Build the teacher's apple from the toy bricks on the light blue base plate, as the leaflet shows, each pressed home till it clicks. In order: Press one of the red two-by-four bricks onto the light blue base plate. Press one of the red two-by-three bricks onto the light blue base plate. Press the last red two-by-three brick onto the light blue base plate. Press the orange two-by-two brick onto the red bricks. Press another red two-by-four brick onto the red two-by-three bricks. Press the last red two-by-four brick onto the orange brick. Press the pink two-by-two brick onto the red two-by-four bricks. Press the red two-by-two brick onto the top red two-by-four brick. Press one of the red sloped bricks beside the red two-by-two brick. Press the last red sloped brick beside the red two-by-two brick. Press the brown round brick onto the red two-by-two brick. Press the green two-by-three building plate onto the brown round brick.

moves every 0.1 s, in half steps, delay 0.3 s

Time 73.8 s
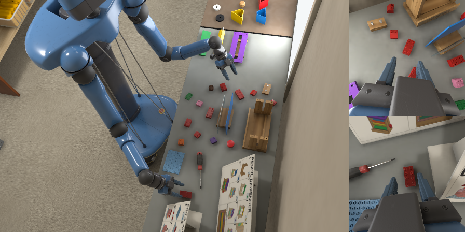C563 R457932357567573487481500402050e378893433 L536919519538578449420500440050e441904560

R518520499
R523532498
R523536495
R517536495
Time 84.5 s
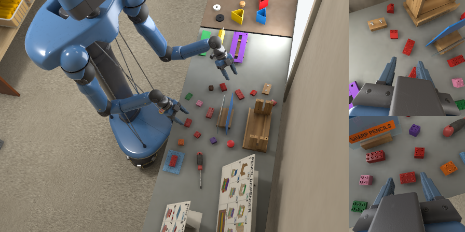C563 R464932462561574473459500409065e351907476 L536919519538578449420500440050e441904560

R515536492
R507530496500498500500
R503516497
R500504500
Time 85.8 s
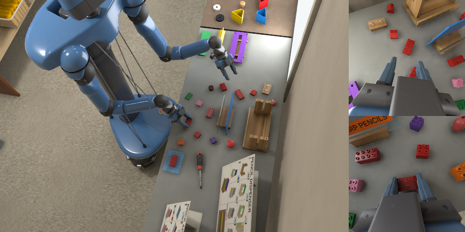C563 R469942460561574473460500408046e354907476 L536919519538578449420500440050e441904560

R475452434500496500500
R469464415500496500500
R466478406500496500500
R464486403500496500500
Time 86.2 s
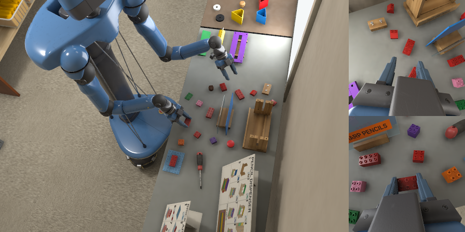C563 R468935456561574474461500408046e353907476 L536919519538578449420500440050e441904560

R462490402500496500500
R462492402497496500500
R465494402497494500500
R465496402500494500500
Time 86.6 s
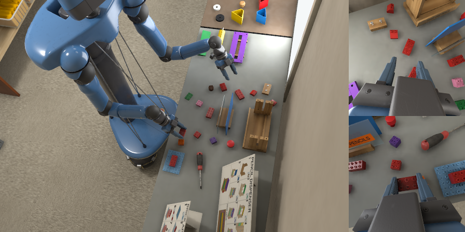C563 R460929436562575477464501407046e352907476 L536919519538578449420500440050e441904560

R465498405500496500500
R467502413499496501500
R471506426
R479510447500498500500
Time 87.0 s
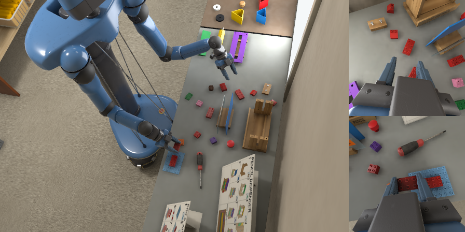C563 R452928414564574479468501405046e355907474 L536919519538578449420500440050e441904560

R488512465
R492510483
R497508494
hold
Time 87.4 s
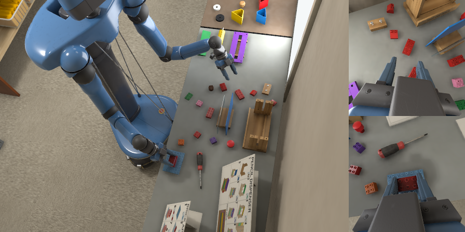C563 R446929398564574481471501404046e359907469 L536919519538578449420500440050e441904560

hold
hold
R501508501499500501500
R503514503
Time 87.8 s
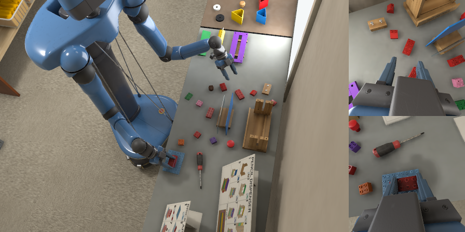C563 R445931395564574481471500404046e360907468 L536919519538578449420500440050e441904560

R501516501
R500512500
R500510500
R500510500
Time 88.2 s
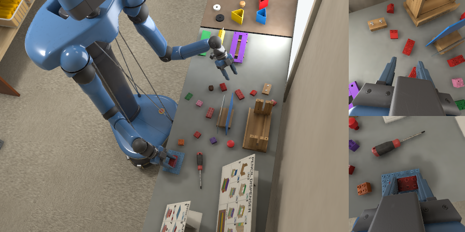C563 R446933396564574480471500404046e360907468 L536919519538578449420500440050e441904560

R499514501501500501500
R499520501
R499526501501500504500
R499526501
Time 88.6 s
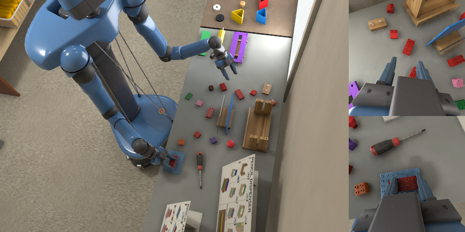C563 R446935396564574480471500404046e359907468 L536919519538578449420500440050e441904560

R499528501
hold
R499528501503500506500
hold
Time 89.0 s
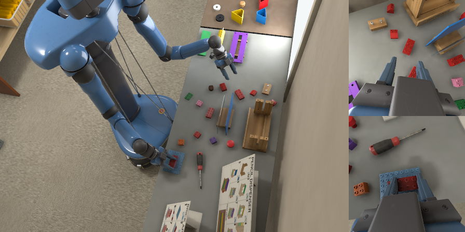C563 R446936396564574480471500404046e359906468 L536919520538577449420500440050e440904560

hold
R499514501501500504500
R499504501500500500512
R500500500
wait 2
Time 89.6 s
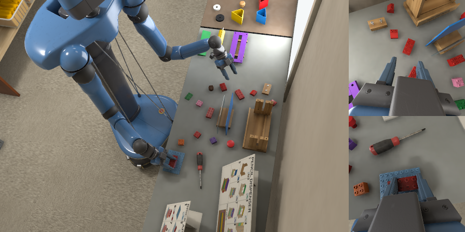C563 R446936396564574480471500404046e359907468 L536919519538577449420500440050e440904560

R499496501 L499500501
R499480501 L494506500499506499500
R496462498 L486512499499512499500
R476446492500502500500 L477522502497518500500
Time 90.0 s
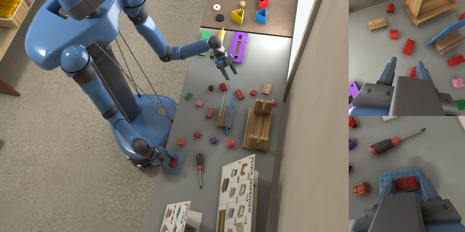C563 R446936396564574480471500404058e359907469 L536919519538578449420500440050e441904560

R451440482500504500492 L470528503496524498500
R429450475500506500500 L466530501494526497500
R415464469500506500500 L463532501494528497500
R418476469501506499500 L467530503496526498500
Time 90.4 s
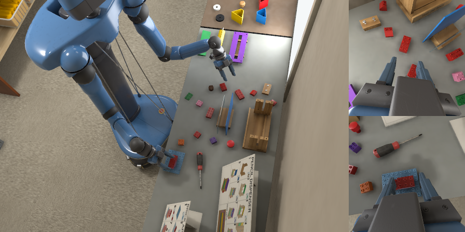C563 R442927394564574479470500405058e359907468 L532923519532576444414500449050e439904560

R429484475501506499500 L474524502496522498500
R447492480500506500500 L480518502497516500500
R462500485 L486512502499510499500
R481502493 L493506501499506499500
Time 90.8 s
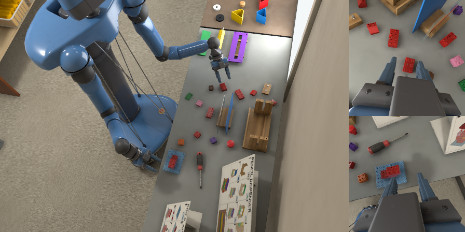C563 R425919388564574477466500406050e357907469 L525929520522574436406500467050e435905562

L497502500500502500500
hold
hold
L505510493500500500493
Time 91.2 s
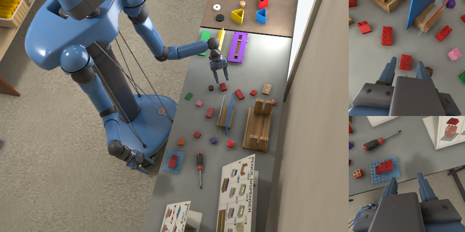C563 R418919386563573476464500407050e356907469 L522932520518572433403500474050e434906562

L506520486
L504530480
L505538479
L504538486
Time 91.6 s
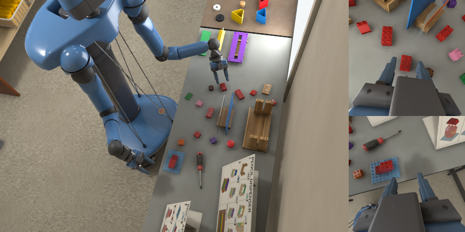C563 R418919386563574476464500407050e356907469 L523933519518573434403500474050e434905562

L502530493
L500516497
hold
hold
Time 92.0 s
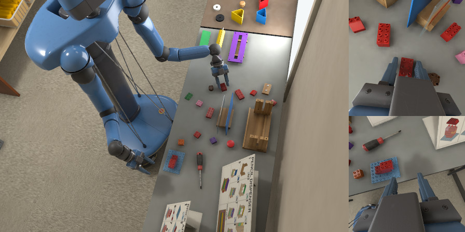C563 R418919386563574476464500407050e356907469 L524941515518573434403500474043e434905561

L500500500500500500460
L500500500500500500460
L500498500500500500460
hold
L500500500500500500460
hold
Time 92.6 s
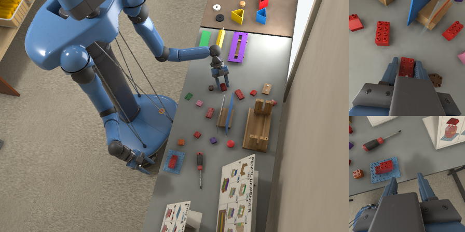C563 R418919386563574476464500407050e356907469 L524942515518573434403500474043e434905561

L499496499
L495480494
L488464484500502500500
L471458459500506500500
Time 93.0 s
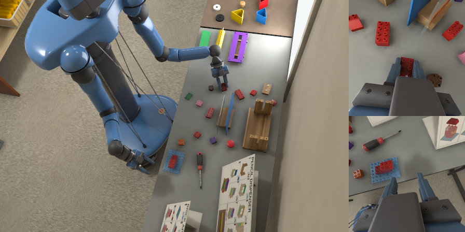C563 R418919386563574476464500407050e356907469 L524942515518573434403500474030e434905561

L452460435500510500500
L443468422499512501500
L439478415499514501500
L438484413500514500500
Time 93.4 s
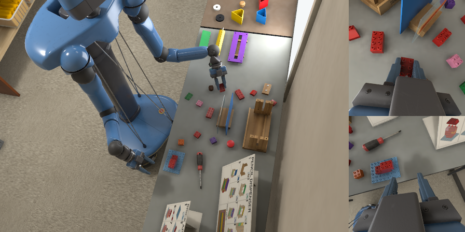C563 R418919386563574476464500407050e356907469 L519935508516573433403500477030e433906561

L438486413500514500500
L438490413499514501500
L438492413497514500500
L438492413497512500500
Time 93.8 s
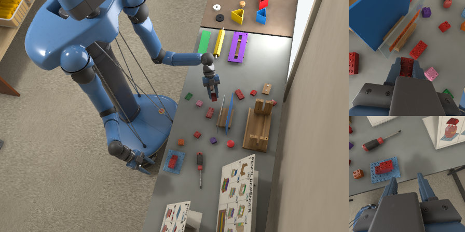C563 R418919386563574476464500407050e356907469 L506930490509573433401500487030e429906559

L438492413500512500500
L438494413500514500500
L438494413499514501500
L439494415499514501500
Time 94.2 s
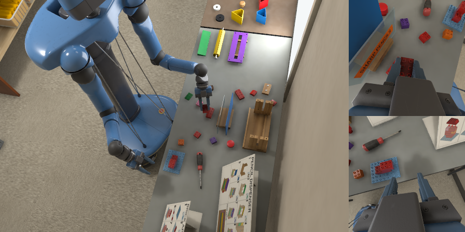C563 R418919386563574476464500407050e356907469 L492928470503573431400500496030e427906556

L439494415500514500500
L436494415500514500500
L438494413500512500500
L438494413500512500500
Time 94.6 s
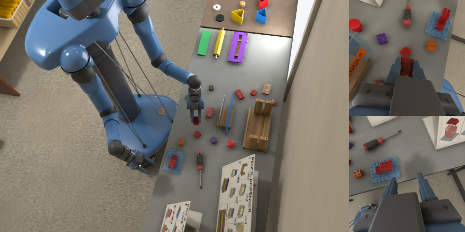C563 R418919386563574476464500407050e356907469 L478927451495573431400500507030e429905550

L439496415499514501500
L438498416499514501500
L439500418500512500500
L444502424500512500500
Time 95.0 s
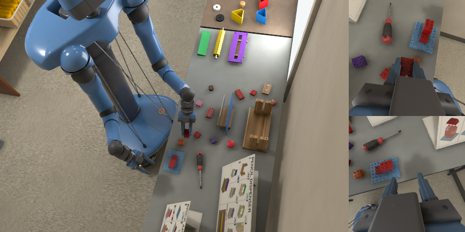C563 R418919386563574476464500407050e356907469 L464926432489573433401500517030e431903540

L454504434499510499500
L466506453499508499500
L477508469
L489508485
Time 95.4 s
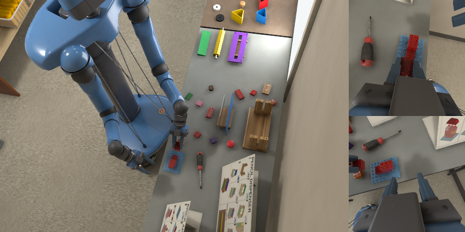C563 R418919386563574476464500407050e356907469 L451927414482573434404500526030e432898527

L497506497
L501504501
L501502501
hold
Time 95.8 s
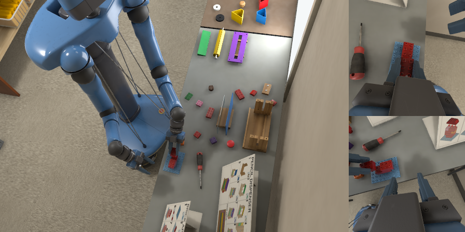C563 R418919386563574476464500407050e356907469 L447929408481573434404500529030e432896521

hold
L499510496500502500500
L498520489
L498522489
L498518491
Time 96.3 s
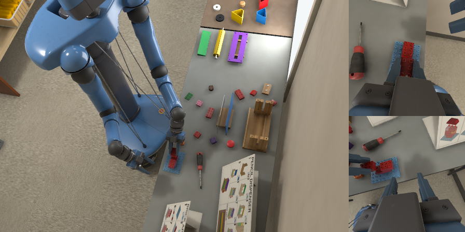C563 R418919386563574476464500407050e356907469 L447929408481573434404500529030e432896522

L497512494
L500508497
L500508500501500501500
L500510500
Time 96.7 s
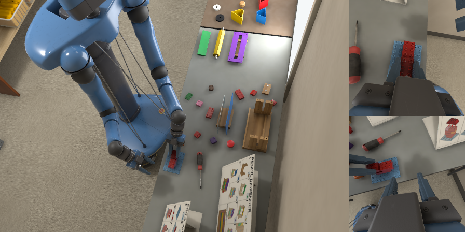C563 R418919386563574476464500407050e356907469 L447934406480573434404500529030e432895520

L500514500503500500500
L499522501504500499500
L500528503
L500528503506500500500
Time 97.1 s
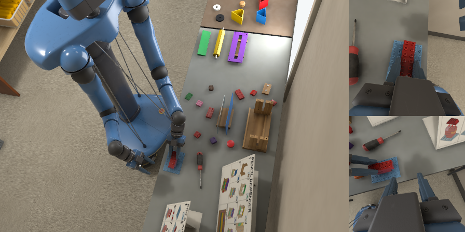C563 R418919386563574476464500407050e356907469 L447935406479573434404500529030e432894519

L500530503
R502502496
hold
hold
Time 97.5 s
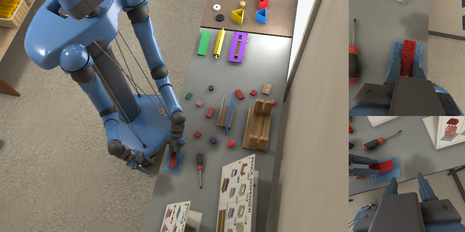C563 R418919386563573475464500407050e356907469 L447936405480573435404500529030e432894519

L500516503503500500500
L499504501500500500512
L499502501
hold
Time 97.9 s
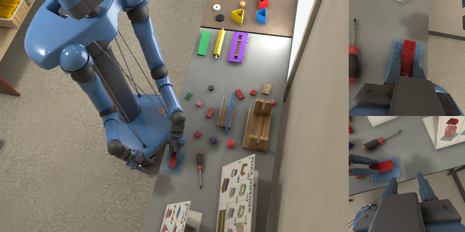C563 R418919386563573475464500407050e356907469 L447936405480573435404500529030e432894519

hold
hold
hold
R503500503 L500496500
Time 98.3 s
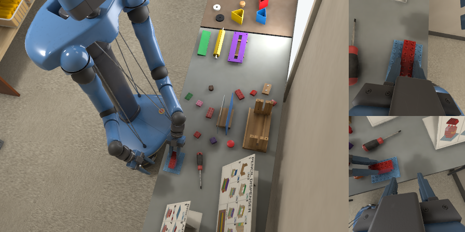C563 R418919386563574476464500407050e356907469 L447936405480573434404500529034e432895519

R511498515500498500500 L501478501
R523498531500494500500 L507462507501500501500
R537502550500490500500 L534466531507494505500
R551506565500488500500 L561478558510488508508
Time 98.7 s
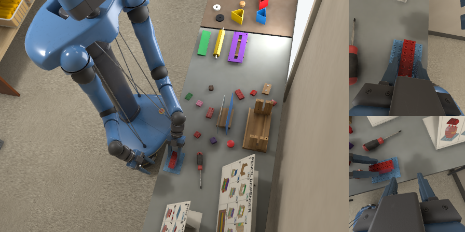C563 R419919386563574476464500407050e356907469 L447936406480573435404500529042e432895519

R560510575500486500500 L568488578511484509500
R561514579500484500500 L566496588512484508500
R561514579500484500500 L562498592511484506500
R561516579500484500500 L556498595510484505500
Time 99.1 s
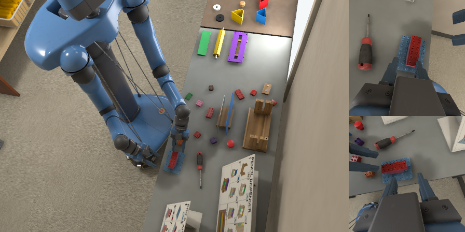C563 R428920398565574481471500404050e355907473 L456929415481575437403495523042e434896522

R560518578500484500500 L552500599508486503500
R557520575500486500500 L550502600507486502500
R551522565500488500500 L549502599506484500500
R541526554501490501500 L549500599506484500500
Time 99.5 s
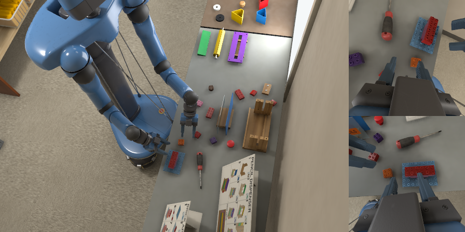C563 R442923416566574488483500401050e352907477 L469928435485579441401489511050e435900533

R527528535501492501500 L549500599503486500500
R513528518 L550502597501486499500
R504516507500498497500 L553502597503484497500
L558500596502484496500
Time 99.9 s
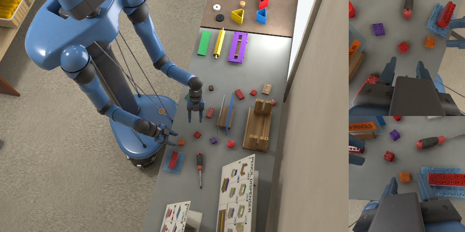C563 R452929429566575494491500400050e351907478 L480928457491581442401488499050e433904545

R500500500500500500500 L563500591500484494500
L571502587499484496500
L578502580497484494500
L584500572496484493500
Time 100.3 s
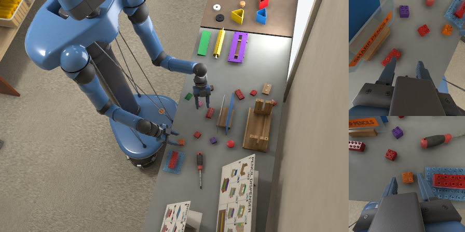C563 R453932430567574495493500400050e350907478 L492928478500582442401490487050e430906554

L593500561495484491500
L599502553492484491500
L606502542492484491500
L606504531492486491500
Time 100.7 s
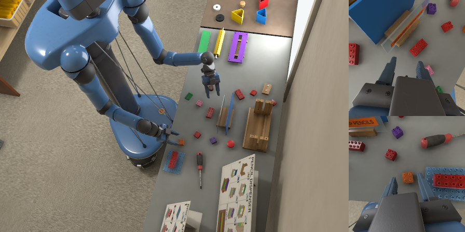C563 R453932431567574495492500400050e350907478 L509928495510580440403494475050e431906557

L598506519492488491500
L586508511493488493500
L565510506495492494500
L542512502496494496500
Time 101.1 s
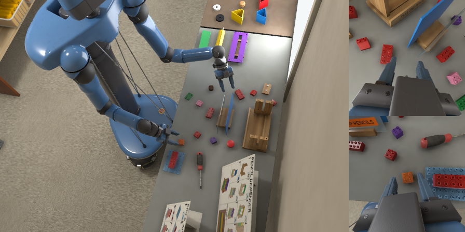C563 R453932431567574495492500400050e350907478 L532929504521575437406498465050e442903557

L520508498
hold
L499500499
hold
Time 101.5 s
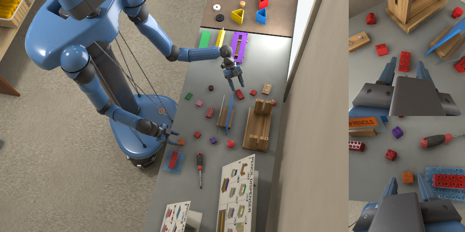C563 R453932431567574495492500400050e350907478 L545932505527571435408499460050e450900557

hold
L500500500
R504504499500500500493
R511514501
R518524499
R523534498
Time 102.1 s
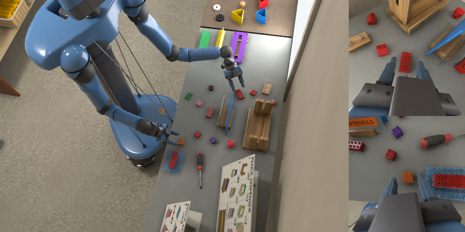C563 R453932431567574495492500400050e350907478 L545932505528571436408500460050e451900557

R521538500
R513534499
R506522500
hold
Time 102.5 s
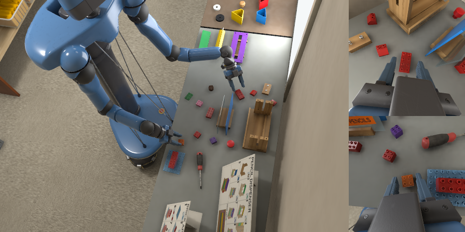C563 R457937430567574495492500400043e352907477 L545932505528571436408500460050e451900557

hold
R500500500500500500460
R500500500500500500460
R500500500500500500460
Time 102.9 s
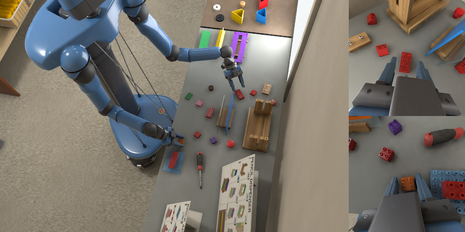C563 R459942430567574495492500400043e353907476 L545932505528571436408500460050e451900557

hold
hold
R500500500500500500469
R500496500
R499482499
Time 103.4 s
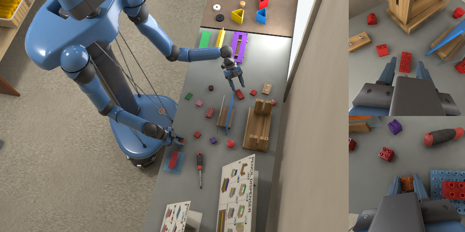C563 R459942430567574495492500400031e353907476 L545932505528571436408500460050e451900557

R499466496500502500500
R494448484500506500500
R486436470500510500500
R478442449500514500500
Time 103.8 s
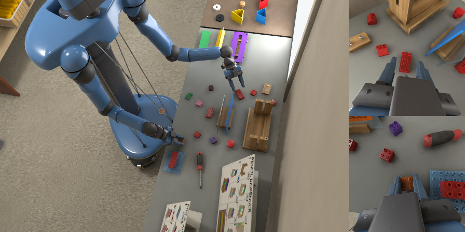C563 R458940430567574495492500400030e353907476 L545932505528571436408500460050e451900557

R475456434500520500500
R474470432500520500500
R476482441500518500500
R484498458500512500500
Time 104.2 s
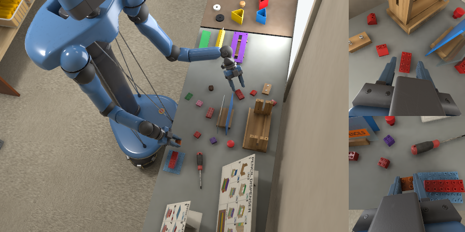C563 R455927422566574489483500401030e355907475 L545932505528571436408500460050e451900557

R490508474500508500500
R495512488
R497510497
hold
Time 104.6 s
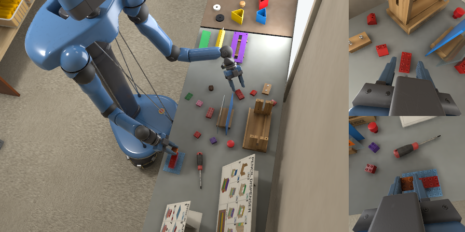C563 R451925410564574482472500404030e357907472 L545932505528571436408500460050e451900557

hold
hold
R503506500
R503514500499500501500
R500514500
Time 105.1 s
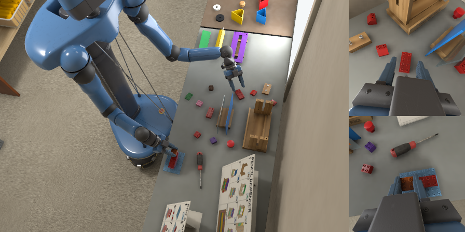C563 R450927409564574481471500404030e357907473 L545932505528571436408500460050e451900557

R500512500
R499512499
R500512500
R499514501
